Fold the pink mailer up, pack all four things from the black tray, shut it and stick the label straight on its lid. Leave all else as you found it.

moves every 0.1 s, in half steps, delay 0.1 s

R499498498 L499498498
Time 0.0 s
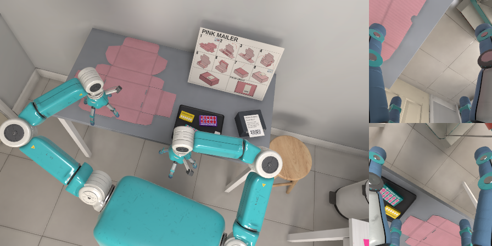C564 R518760331500600499407500537126t500427623i572500623m500572623r428500623e588718320 L436764386500600500593500463126t500573623i573500623m500427623r427500623e382725340

R499494498 L499494498
R499484498e498500504 L500484497e500494503
R500472497e498494507 L500472497e498484504
R500464497e498484504 L500464497e498472501
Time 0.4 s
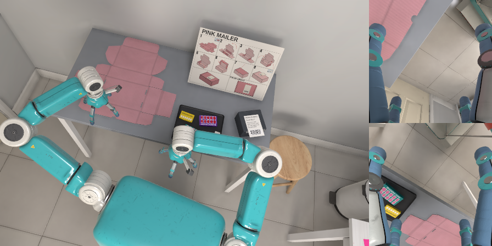C564 R518757331500600499407500537126t500427623i572500623m500572623r428500623e588718320 L436761385500600500593500463126t500573623i573500623m500427623r427500623e382724341

R499456496502500499500e496476501 L500456497502500499500e498466501
R498446497e493470500 L500446497e501462502
R499446498e494466499 L499448498e501460502
R499454498e498466497 L499452498e501460502
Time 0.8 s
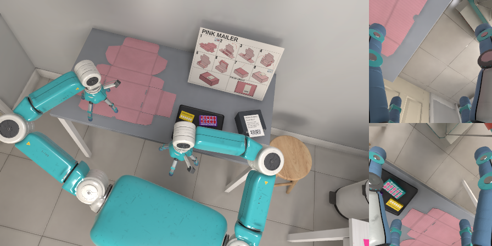C564 R518748331500600500407500537126t500427623i572500623m500572623r428500623e587713320 L436752385500600501593500463126t500573623i573500623m500427623r427500623e382718341

R500456500e498466497 L500456500e501462502
R500460500e499468498 L500458500e501464502
R499458498e499468498 L499458498e501464502
R500456497e499468498 L500456497e501462502
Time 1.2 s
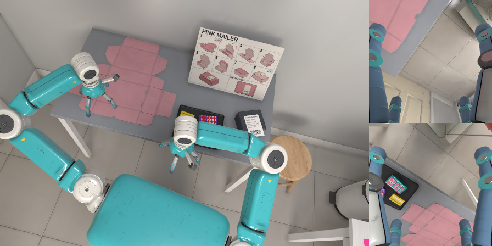C564 R518739331500600500407500537126t500427623i572500623m500572623r428500623e586705320 L436743385500600501593500463126t500573623i573500623m500427623r427500623e382709341

R500458497e499466498 L500460497e501462502
R499460498e499466498 L500460500e501462502
R500458500e499466498 L500458500e501464502
R500458500e499468498 L499458498e500466503
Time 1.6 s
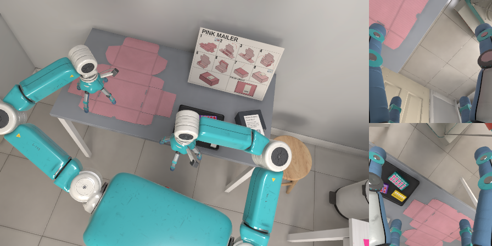C564 R518729331500600500407500537126t500427623i572500623m500572623r428500623e586696319 L436733385500600501593500463126t500573623i573500623m500427623r427500623e383699342

R499458498e497466500 L499456498e500466503
R499456498e497466500 L500456500499500498500e501464504
R500456500e499466498 L502458499e501464504
R500458500e497468500 L500458497e501466504
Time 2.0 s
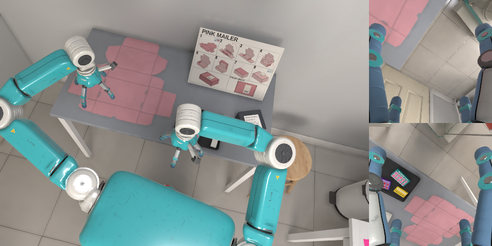C564 R518721331500600500407500537126t500427623i572500623m500572623r428500623e585690319 L436725386500600500593500463126t500573623i573500623m500427623r427500623e383693342

R499460498498500501500e498470501 L499460498e501470504
R499466498e500474503 L499468498e499472506
R500476497e500482503 L500478500e499480506
Re500496503 L500488500e499494506
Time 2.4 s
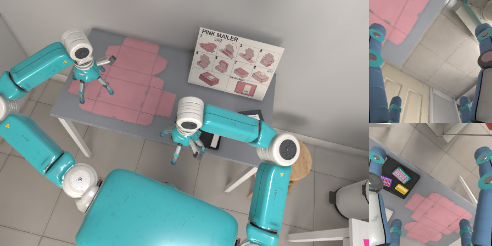C564 R518713332500600499407500537126t500427623i572500623m500572623r428500623e585683319 L436717386500600500593500463126t500573623i573500623m500427623r427500623e382686343

hold
R500496500
hold
hold
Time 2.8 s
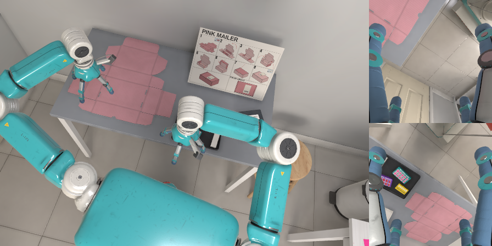C564 R518713331500600499407500537126t500427623i572500623m500572623r428500623e585683320 L436717386500600500593500463126t500573623i573500623m500427623r427500623e382686344

hold
L499496498498500501500 B500500503
B500500509
L500498497 B500500519
B500500528
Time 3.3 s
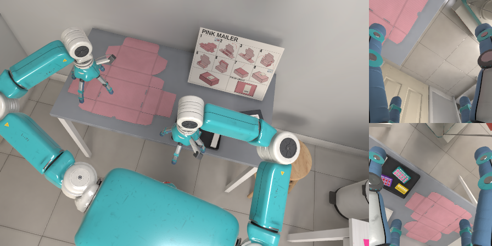C564 R518713332500600499406500535126t500427623i572500623m500572623r428500623e584683321 L435717385500600499594500465126t500573623i573500623m500427623r427500623e381686341

R496496495 L496496495 B500501535
B500503541
R498498501 L498498501 B500503548
L499498498 B500505555
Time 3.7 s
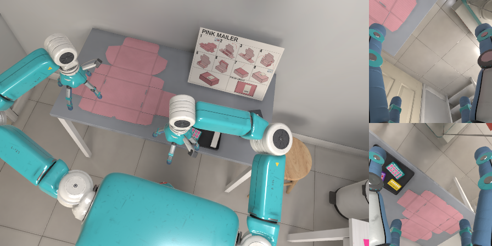C564 R511712333500600499403500525126t500427623i572500623m500572623r428500623e577683331 L423717376500600500597500475126t500573623i573500623m500427623r427500623e373686325

B500506559
L499498498 B500508564
B501510569
R498498501 B501512573
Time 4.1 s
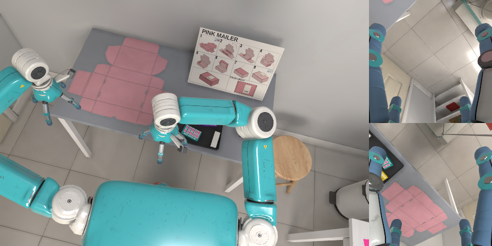C564 R501712333500600499400500509126t500427623i572500623m500572623r428500623e568683340 L407717362500600500600500491126t500573623i573500623m500427623r427500623e367686307

L499496498 B501515573
B500517575
R500498497 B501520579
B502522582
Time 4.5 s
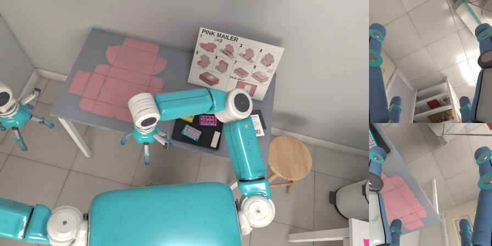C564 R487713331500600499401500486126t500427623i572500623m500572623r428500623e551683353 L389717338500600499599500514126t500573623i573500623m500427623r427500623e363686275

B503525581
B505528575
L500498500 B505530571
B505532562
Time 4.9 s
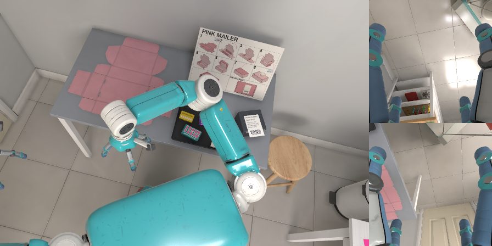C564 R470713324501600499410500457126t500427623i572500623m500572623r428500623e521683365 L374717301500600499590500543126t500573623i573500623m500427623r427500623e369685230

B504534557
B505536555
R497498500 B504539547
B503541541
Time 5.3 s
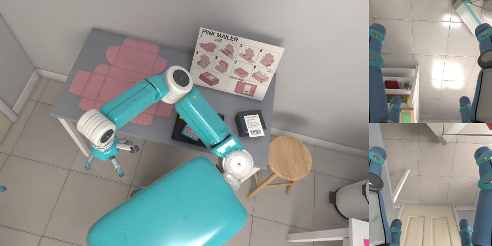C564 R460712318501600499420500441126t500427623i572500623m500572623r428500623e505683369 L370716277500600500580500559126t500573623i573500623m500427623r427500623e377685210

L501498502 B502542537
B502545530
B501546523
B501547518
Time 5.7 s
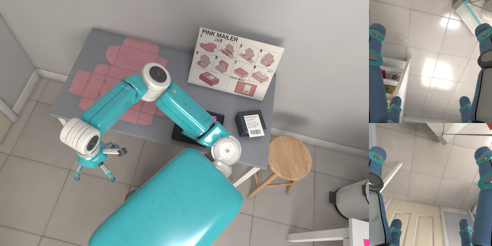C564 R451713312501600499431500428126t500427623i572500623m500572623r428500623e486683369 L370717256500600500569500572126t500573623i573500623m500427623r427500623e389686190

L504496502 B500548514
B499550505
B499550499
B501550500
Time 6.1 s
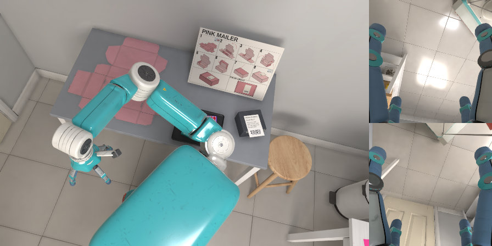C564 R449713310501600500434500425126t500427623i572500623m500572623r428500623e482683369 L371717251500600500566500575126t500573623i573500623m500427623r427500623e392686187

B509551496
B521551485
R495500506 L493500508 B531550480
B540549479
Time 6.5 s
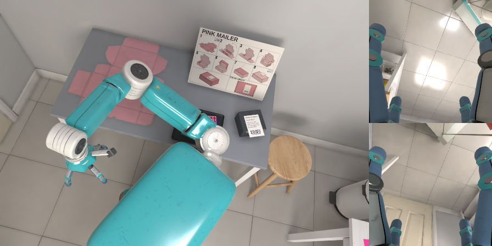C564 R444712311500600500437500422126t500427623i572500623m500572623r428500623e475683372 L368716249500600500563500578126t500573623i573500623m500427623r427500623e391686187

B549548478
B556547478
R501498502 B560546477
B562545477
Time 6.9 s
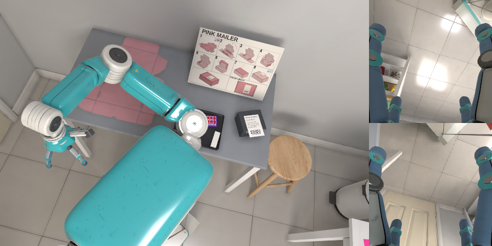C564 R426712326501600500437500422126t500427623i572500623m500572623r428500623e457683386 L350716264500600500563500578126t500573623i573500623m500427623r427500623e374686201

B562544477
B560543477
B555542477
B547541477
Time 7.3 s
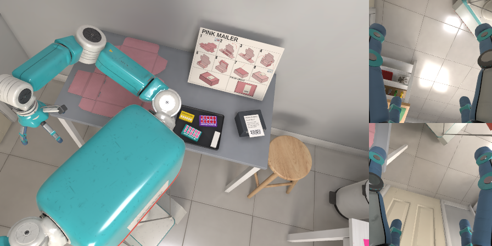C564 R405713343501600499437500422126t500427623i572500623m500572623r428500623e436683403 L328717281500600499563500578126t500573623i573500623m500427623r427500623e353686218

B538541477
L506496495 B528540476
B516540476
B506540475
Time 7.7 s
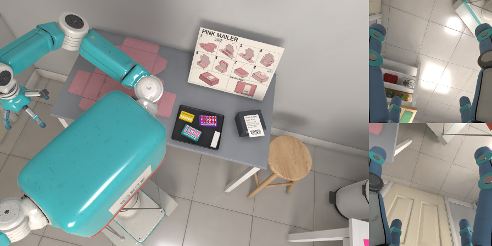C564 R391713354501600499437500422126t500427623i572500623m500572623r428500623e423683414 L315717292500600499563500578126t500573623i573500623m500427623r427500623e339686228

B500540469
B498539470
B497537478
B498537470
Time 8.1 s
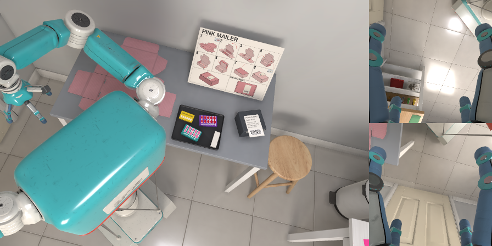C564 R393712359501600499432500427126t500427623i572500623m500572623r428500623e428683416 L313717302500600499568500573126t500573623i573500623m500427623r427500623e332686237

L503496498 B498536463
B498534454
L501498504500502500500 B498533446
B499531441
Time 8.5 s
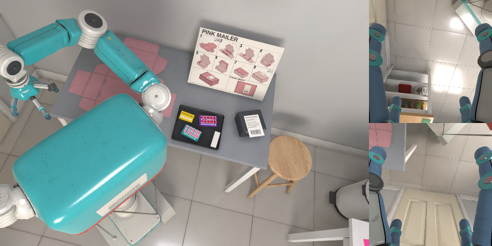C564 R397713364501600499424500435126t500427623i572500623m500572623r428500623e439683417 L311716318500600500576500565126t500573623i573500623m500427623r427500623e322686251

R502498499 B499529436
B499527428
L502498503 B500525425
B500523425
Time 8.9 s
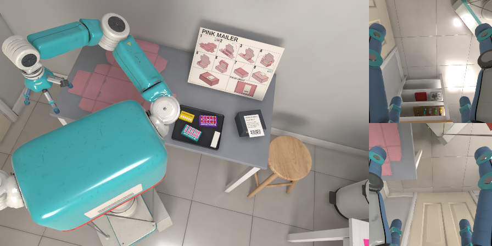C564 R407713372501600499412500452126t500427623i572500623m500572623r428500623e459683416 L313717344500600500588500547126t500573623i573500623m500427623r427500623e311686276

R500496500 B501520421
B502517422
B502515419
B502513419
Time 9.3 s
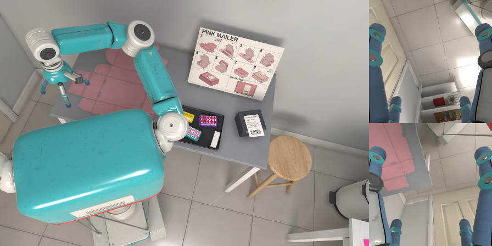C564 R419712379500600499404500473126t500427623i572500623m500572623r428500623e479683410 L321717372500600500596500527126t500573623i573500623m500427623r427500623e303686307

R500498497 B503510426
B504508432
B504505435
L502498499 B505504439
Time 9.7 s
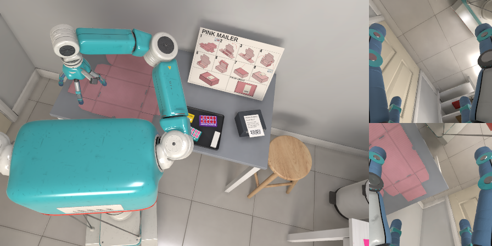C564 R432712383500600499400500495126t500427623i572500623m500572623r428500623e498683400 L335717399500600500600500504126t500573623i573500623m500427623r427500623e303686339

B505502445
B504500452
B504499460
B503497470
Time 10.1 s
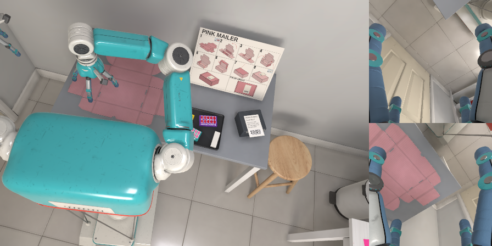C564 R442712385500600499401500511126t500427623i572500623m500572623r428500623e510683391 L349717416500600500599500488126t500573623i573500623m500427623r427500623e308686362

B502496479
L498498497 B502495488
L495496494
hold
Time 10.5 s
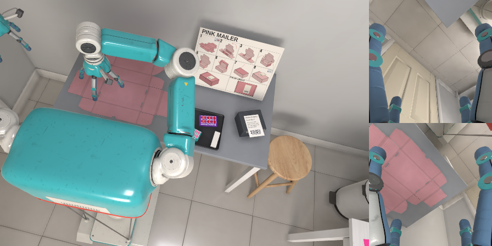C564 R446713386500600499402500518126t500427623i572500623m500572623r428500623e514683387 L356717424500600499598500481126t500573623i573500623m500427623r427500623e311686372

hold
hold
hold
R499498498
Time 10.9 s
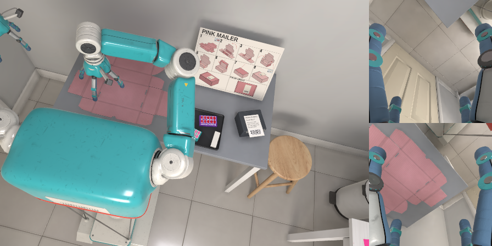C564 R446712386500600499402500518126t500427623i572500623m500572623r428500623e514683387 L355717424500600500598500481126t500573623i573500623m500427623r427500623e311686372

hold
hold
hold
L502498499 B500500500
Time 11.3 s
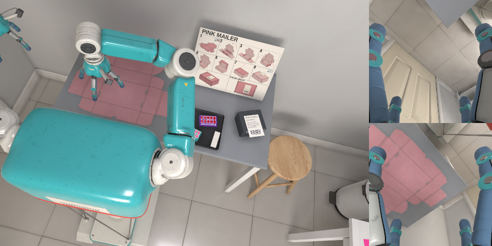C564 R446713386500600499402500518126t500427623i572500623m500572623r428500623e514683387 L355717424500600500598500481126t500573623i573500623m500427623r427500623e311686372

L508500497499500496500
L522502496497500490500
L538506494495498484500
L556508491494496475500
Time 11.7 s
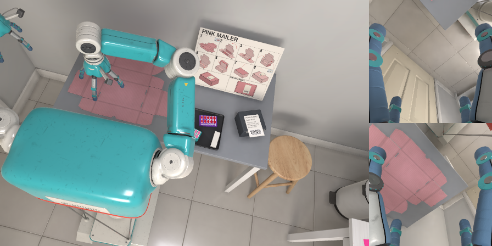C564 R446713386500600499402500518126t500427623i572500623m500572623r428500623e514683387 L358717424503600499598496481126t500573623i573500623m500427623r427500623e311686373

L572508486490496467500
L584504482486492461500
L596498478479488456500
L605490474473486450500
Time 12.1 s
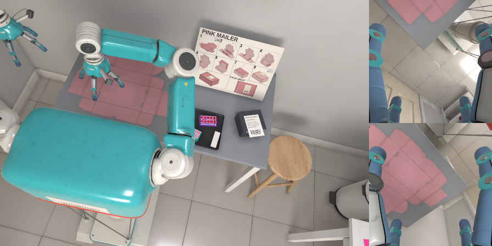C564 R446713386500600499402500518126t500427623i572500623m500572623r428500623e514683387 L376719421531595491594468488126t500573623i573500623m500427623r427500623e312688376

L612480469465482446500
L613466468457474442500
L608450471447470442500
L602438479437466442500
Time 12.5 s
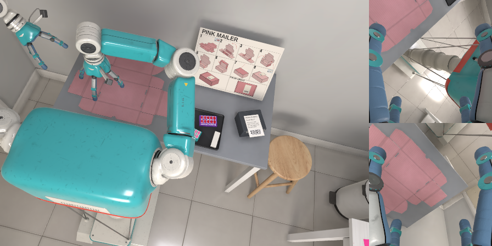C564 R446713386500600499402500518126t500427623i572500623m500572623r428500623e514683387 L399715415564574478577437510126t500573623i573500623m500427623r427500623e313691380

L594430492427462445500
L580426507419460448500
L565428527410460453500e509526518
L551438545402460459500
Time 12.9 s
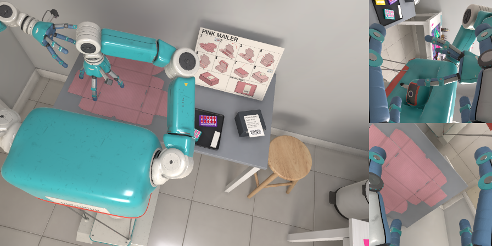C564 R446713386500600499402500518126t500427623i572500623m500572623r428500623e514683387 L420700414593527473538432563126t500573623i573500623m500427623r427500623e315697384

L537456560395460463500
L524478572392462469500
L515504576389464475500
L511530574390468483500
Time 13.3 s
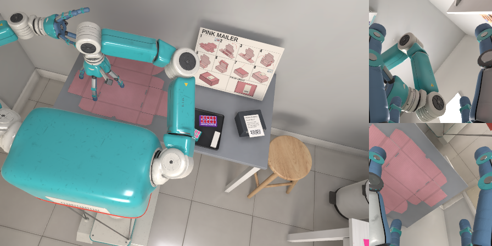C564 R446713386500600499402500518126t500427623i572500623m500572623r428500623e514683387 L429689427599486500499495600126t500573623i573500623m500427623r427500623e316705388

L507554567392472486500
L503574555396474491500
L500588537399478495500
L502594519404482499500e505532504
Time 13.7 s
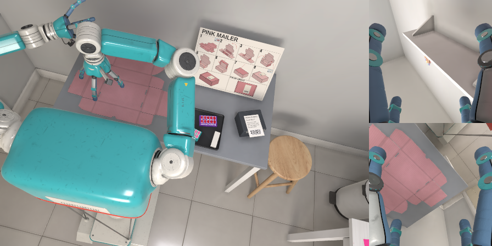C564 R446713386500600499402500518126t500427623i572500623m500572623r428500623e514683387 L431701443593489534483570569126t500573623i573500623m500427623r427500623e318713390

L504594502411486501500e505536504
L502590489421488504500e507532502
L502582479429490505500e503524500
L501570472439494505500e503518500
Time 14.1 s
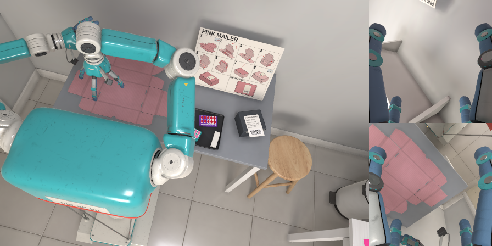C564 R446713386500600499402500518126t500427623i572500623m500572623r428500623e514683387 L431723445588517544478597507126t500573623i573500623m500427623r427500623e319720391

L501558472450496507500e503518500
L499542476460498507500e503514500
L499528478471498504500
L501518484482500503500
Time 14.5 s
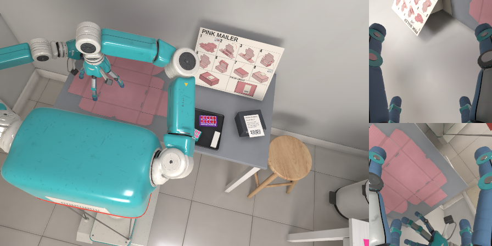C564 R446712386500600499402500518126t500427623i572500623m500572623r428500623e514683387 L431737439585536537475591468126t500573623i573500623m500427623r427500623e320724391

L501506492
L499498498500500500500
hold
hold
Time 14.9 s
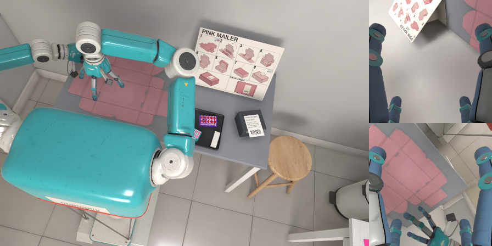C564 R446713386500600499402500518126t500427623i572500623m500572623r428500623e514683387 L431739438585540534474588461126t500573623i573500623m500427623r427500623e320724391

hold
hold
L500496497
L500494497
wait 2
R526534525500510500500t500502500i499500500m500499500r501500500e538492494 L484534519493502520500t500498500i498500500m500502500r502500500
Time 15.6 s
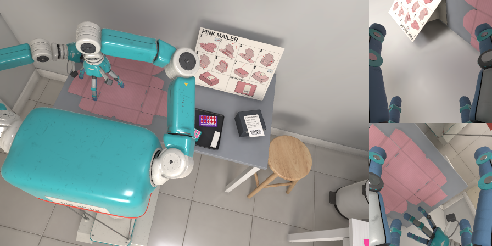C564 R446713386500600499402500518126t500427623i572500623m500572623r428500623e514683387 L431739437585540534474588461126t500573623i573500623m500427623r427500623e320724391

R552570553500520500500t500505500i495500500m500495500r505500500e570498493 L468570541486504541500t500495500i495500500m500505500r505500500
R565582564500524500500e572526499 L465582551483504548500t500495500i495500500m500505500r505500500
R562584563500524500500t500504500i496500500m500496500r504500500e562546503 L464582552484504549500t500496500i496500500m500504500r504500500
R558584561502524499500t500503500i496500500m500496500r504500500 L462582549484504549500t500497500i496500500m500504500r504500500
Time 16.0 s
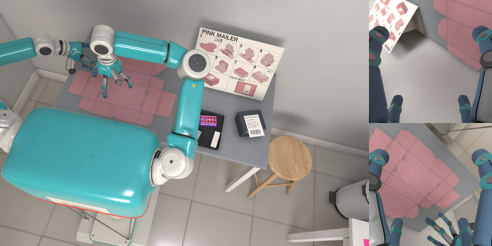C564 R455725396500600499405500530123t500432623i568500624m500568624r432500624e525684387 L425752445573562528454576454123t500568623i568500623m500432623r432500623e323721395

R560582560503524500500t500503500i496500500m500496500r504500500 L463582548483504548500t500497500i496500500m500504500r504500500
R563582561501524502500t500503500i496500500m500496500r504500500 L464584549483504548500t500497500i496500500m500504500r504500500
R563582561500524500500t500503500i496500500m500496500r504500500 L465584551484504549500t500497500i496500500m500504500r504500500
R561582562502524499500t500503500i496500500m500496500r504500500 L465582551484504549500t500497500i496500500m500504500r504500500
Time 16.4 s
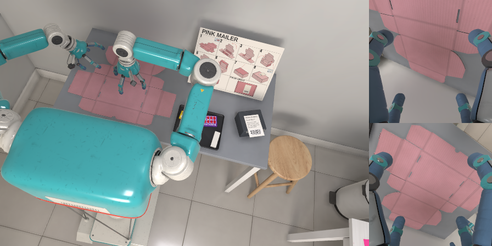C564 R468744409499600499412500547114t500436623i563500624m500563624r437500624e536696387 L416771456547587516429548448114t500564623i563500623m500437623r437500623e334722403

R561582562502524499500t500503500 L465582551486502548500t500497500i496500500m500504500r504500500
R559578559502522499500t500503500i496500500m500496500r504500500 L467582550488502547500t500497500i496500500m500504500r504500500
R556576555502522499500t500503500 L469578546486502545500t500497500i496500500m500504500r504500500
R557576557502522499500t500503500i496500500m500496500r504500500 L479548528490502530500t500497500i496500500m500504500r504500500
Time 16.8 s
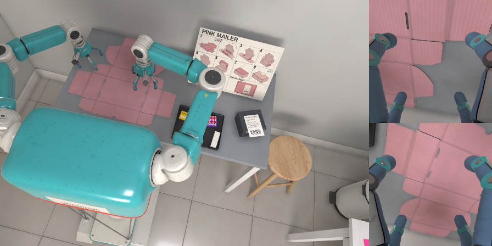C564 R481763423500600499421500562106t500440624i559500624m500559624r441500624e543707386 L407790467513599504417513446106t500560623i559500623m500441623r441500623e353725412

R560580557502522499500t500503500i496500500m500496500r504500500 L492516509t500497500i496500500m500504500r504500500
R559580559503524500500t500503500i496500500m500496500 Lt500497500i496500500m500504500r504500500
R559580559503524500500t500503500i496500500m500496500r504500500 Lt500497500i496500500m500504500r504500500
R563582561502524499500t500503500i496500500m500496500r504500500 Lt500496500i496500500m500504500r504500500
